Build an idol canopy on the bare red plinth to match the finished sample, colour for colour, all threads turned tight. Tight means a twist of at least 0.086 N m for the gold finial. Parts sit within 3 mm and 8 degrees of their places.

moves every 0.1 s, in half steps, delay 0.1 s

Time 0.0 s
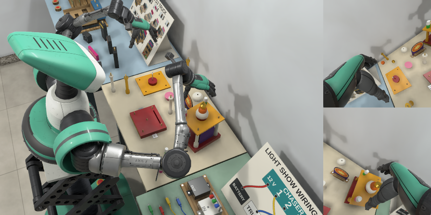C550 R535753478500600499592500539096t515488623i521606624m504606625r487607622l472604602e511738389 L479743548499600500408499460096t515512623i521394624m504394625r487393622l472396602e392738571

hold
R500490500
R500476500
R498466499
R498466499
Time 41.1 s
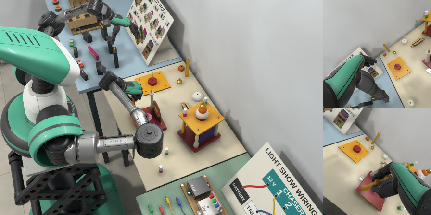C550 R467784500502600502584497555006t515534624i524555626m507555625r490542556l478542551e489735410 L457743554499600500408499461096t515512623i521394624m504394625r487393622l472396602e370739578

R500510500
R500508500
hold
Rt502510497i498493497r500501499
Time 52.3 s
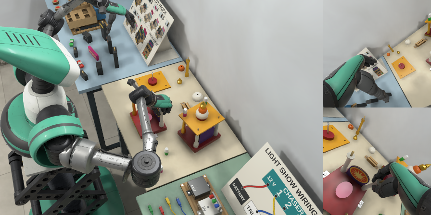C550 R499789483503600498584499555005t515535624i524554626m506557625r490543556l478542551e487738384 L453732560499600500408499461096t515512623i521394624m504394625r487393622l472396602e370736578

hold
hold
hold
Li501500500r500508501l500501501
Li502500500m501500500r500538496l502520507
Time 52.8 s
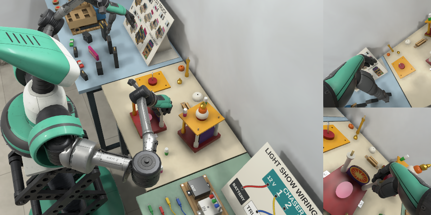C550 R499789483502600498584499555005t515535624i524554625m506557625r490543556l478542551e487738384 L453732560499600500408499461096t515512623i521394624m504394625r487393622l472396602e370736578

Lm502500500r502563471l505552499
Li502500500r502555450l507563472
Lr502529454l505543453
Lr501506474l502516460
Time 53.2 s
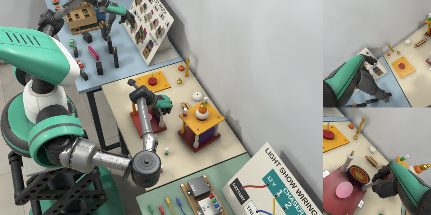C550 R499789483502600498584499555005t515535624i524554625m506557625r490543556l478542551e487738384 L453732560499600500408499461096t515512623i523394624m506394625r489454596l476446602e370736578

Ll500500480
Ll501500497
Rt500506498i499497499m500497498 L514508503501494498500t500495501i500509501m500506500r500500495l501500497
Rt501500500i500499500m500499500 L538522505498482495500t500489501i500514501m500511500
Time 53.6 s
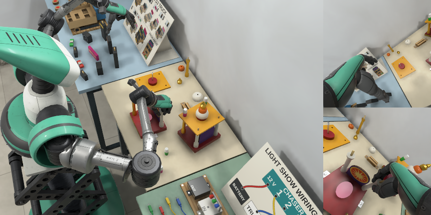C550 R499789483502600498584499555005t515535624i524554625m506557625r490543556l478542551e487738384 L453732560499600500408499461096t515512623i524395624m506394625r490460570l478461561e370736578

Rt500499500i500501500m500501500 L561536507494474494500t500489501i500514500m500512500
R502500501t500499500i500502500m500502500 L573542509494468492500t500487500i500511500m500512500
Rt500498500i500503500m500503500 L577544511495466490500t500487500i500512500m500512500
Rt500498500i500503500m500503500 L578544509495466490500t500487500i500513500m500512500
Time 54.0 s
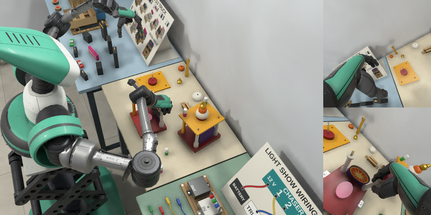C550 R499789483502600498584499555008t515533624i524555626m506559625r490543556l478542551e487738385 L465739562504600497417502445076t515500624i524411625m506407625r490460566l479461559e379740577

Rt500492500i500512500m500508500r500498504l501498502 L578544509495466490500t500487500i500512500m500512500
R500498500t500491500i500513500m500510500l500499503 L578544509496464488500t500488500i500512500m500512500
R500490500t500493500m500508500r500498507l501498506 L578546509496464488500t500490500i500505500m500512500
R500474500r500500504l500500504 L578546509496466488500t500492500i500505500m500505500e554516479
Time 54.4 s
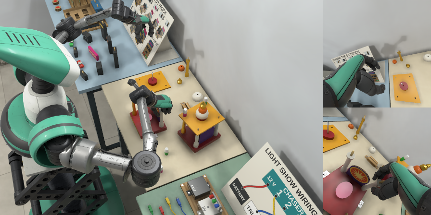C550 R499789484502600498584499555023t515527624i524565626m506566625r490542558l478541553e487738385 L483749564512599495434504425045t515484624i524426625m506422625r490460566l479461559e391745575

R501456498r500500504 L577544511496466488500t500498500m500505500
R501438496r500500502l500500502 L577542511493464489500t500497500
R511442476i499500500r500500502 L578544509493464489500t500494499i500504499m500505499
R528458444r500500502 L578544509496464488500t500499500i499500500m500501500
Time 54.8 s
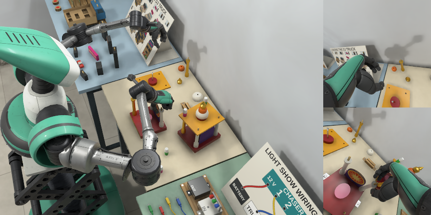C550 R499780483503600498584499555031t515524624i524570626m506570625r490541563l478540557e487734384 L500759566521598495456505410033t515478624i524430625m506429625r490460566l479461559e404749569

R542472419l500500501 L578544509496466488500t499500500i500499500
R544476412r500499501 L578544507495466490500t500502500
R546478412501500503500r500499501 L578542509495464490500t500501500
R546478414l501499501 L575542510496466488500
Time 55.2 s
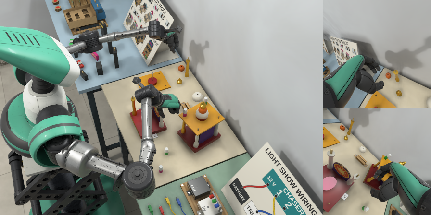C550 R507772468502600498584499555031t515523624i523570626m506570625r490541565l478540559e481732369 L517769568529596497481503402030t515476624i524430625m506431625r490460566l479461559e419751559

R543478416 L563540508498472489500
R543478416499500502500 L545534505498478493500
R544476414 L527522503499486496500
R544476414 L510510501
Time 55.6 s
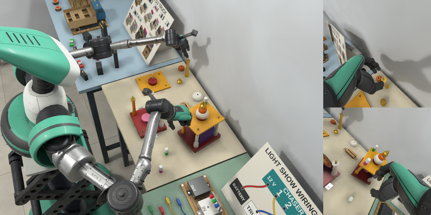C550 R517768449501600498584500555031t515523624i523570626m506570625r490540566l479539560e472732355 L531778570535594502503501400031t515476624i524430625m506431625r490460566l479461559e431750547

R542478419
R535482432501500503500
R526488452
R512494479
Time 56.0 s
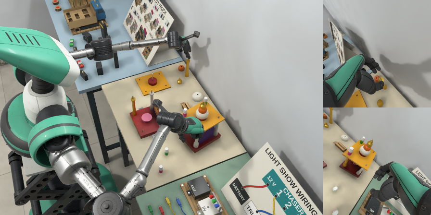C550 R526763432499600499583501555031t515523624i523570626m506570625r490540566l479539560e463732347 L532779570536593503505501400031t515476624i524430625m506431625r490460566l479461559e432750545

R501498496
hold
hold
L497524501498500499500e496504505
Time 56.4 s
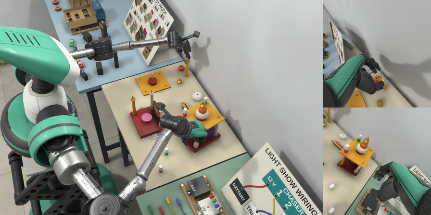C550 R528763429499600499583501555031t515523624i523570626m506570625r490540566l479539560e462732346 L533779570536593503505501400031t515476624i524430625m506431625r490460566l479461559e432750545

L497550503
L497558503498500499500
L499552502
L500542500
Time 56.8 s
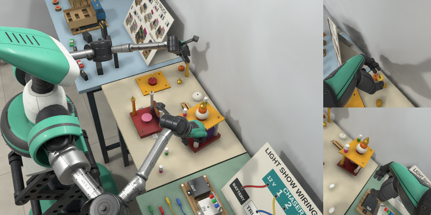C550 R528763429499600499584501555031t515523624i523570626m506570625r490540566l479539560e462731346 L532788571536593502505500400031t515476624i524430625m506431625r490460566l479461559e431753545

L501532498
L501516498
hold
hold
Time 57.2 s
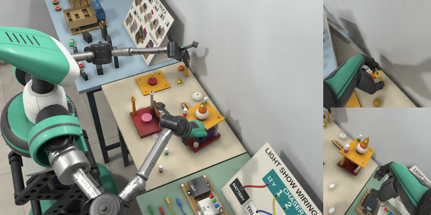C550 R528763429499600499584501555031t515523624i523570626m506570625r490540566l479539560e462731346 L532795571537593502505500400031t515476624i524430625m506431625r490460566l479461559e430755544

Lt500498500i500502500m500503500
Lt500496500i500505500m500505500
Lt500496500
Lt500496500i500505500m500505500
Lt500497500i500505500m500505500
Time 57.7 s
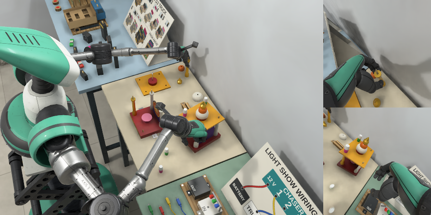C550 R528763429499600499584501555031t515523624i523570626m506570625r490540566l479539560e462731346 L532795571537593502505500400023t515473624i524434625m506435625r490460566l479461559e430756544

Lt500497500i500505500m500505500
Lt500497500i500505500m500505500
Lt500496500i500505500m500505500
Lt500496500i500505500m500505500
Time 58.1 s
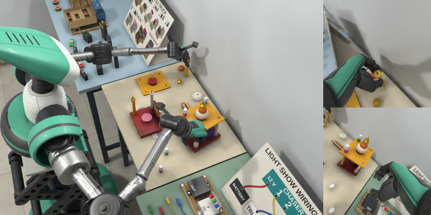C550 R528763429499600499584501555031t515523624i523570626m506570625r490540566l479539560e462731346 L532795571537593502505500400013t515469624i524440625m506441625r490460566l479461559e430755544

Lt500496500i500505500m500505500
Lt500501500i500506500m500506500
Lt500497499i499501499m500501499
Lt500492498i499502499m500502498r500499498l500499499
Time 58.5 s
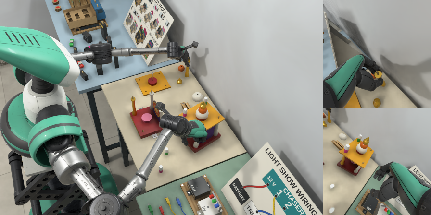C550 R528763429499600499584501555031t515523624i523570626m506570625r490540566l479539560e462731346 L532795571537593502505500400008t515469625i524445626m506446626r490460566l479461559e430755544

L500502500t501486496i499502498m500502497r500500497l501500497
L498498499i499504498m500504497l501500497
L491480495500502500500i499506498m500506498r500500497l501500497
L484458490500506500500m500507497r500500497l501500497
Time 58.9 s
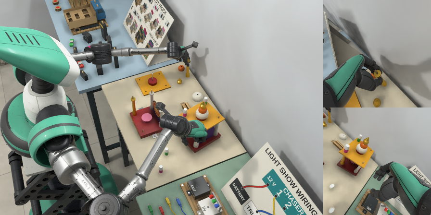C550 R528763429499600499584501555031t515523624i523570626m506570625r490540566l479539560e462731346 L532794570537593502505500400006t515466624i524443625m506444625r490460563l479461557e430756544

L474440478500512500500i499507498
L465432460501516503500r500500497l500500498e471494539
L457436442501520503500e472496537
L454444428501522503500r500499497l500499498e473500528
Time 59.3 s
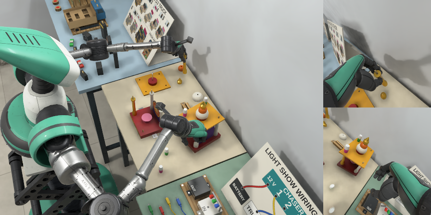C550 R528763429499600499584501555031t515523624i523570626m506570625r490540566l479539560e462732346 L526781564536593499495501400006t515466624i524444625m507444626r490460560l479461554e425755551

L452454419501524503500
L453462413503524503500
L451468410501522504500r500499498l500499499
L451468410501522504500
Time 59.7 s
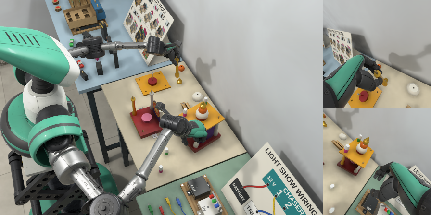C550 R528762429499600499584501555031t515523624i523570626m506570625r490540566l479539560e462732346 L515772545535594495478503403006t515466624i524444625m507445625r490460558l479460552e420756556

L451468410501522503500e502496501
L452468408501522503500r499498499l500499499
L452468408501522504500
L454466409501524504500e515482493
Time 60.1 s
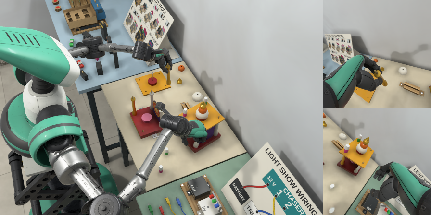C550 R528763429499600499584501555031t515523624i523570626m506570625r490540566l479539560e462732346 L505765526532594490462503407006t515466624i524444625m507445625r490458556l478459551e420756556

L454466409501524503500e516456502
L451468410503522503500e518438504
L451468410503522503500e520432499
L452468408501524504500e522426493
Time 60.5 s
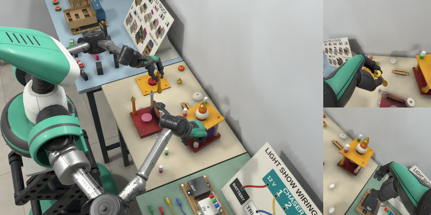C550 R528762429499600499584501555031t515523624i523570626m506570625r490540566l479539560e462732346 L495758506529595487447505415006t515466624i524444625m507445625r490457556l478458551e423748556

L452472408501524504500e522424487
L452478408501522504500e522424480
L454498409501522503500e519428477
Re498494499 L458528417501522503500e512436479
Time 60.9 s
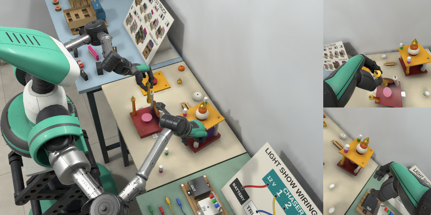C550 R528763429499600499584501555031t515523624i523570626m506570625r490540566l479539560e462732346 L484752486525596484434504425006t515466624i524444625m507445625r490457556l478458551e428732553

L468560440501524503500e501456490
L481586464501524504500e496482501
L491598484501522504500e494516511
L497592497501520503500e493534514
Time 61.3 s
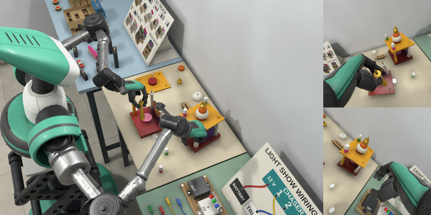C550 R528762429499600499584501555031t515523624i523570626m506570625r490540566l479539560e462731346 L478767474520596482422504438006t515466624i524444625m507445625r490457556l478458551e429723550

L500576500501514503500e495536513
L500556500500508500500e497526508
L500528500
L498508499500502500500
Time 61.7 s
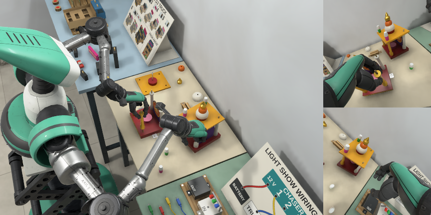C550 R528763429499600499584501555031t515523624i523570626m506570625r490540566l479539560e462731346 L478782474517597481416504445006t515466624i524444625m507445625r490457556l478458551e428729552

hold
hold
L501504503494500500500t502489497
L502508505490500499500
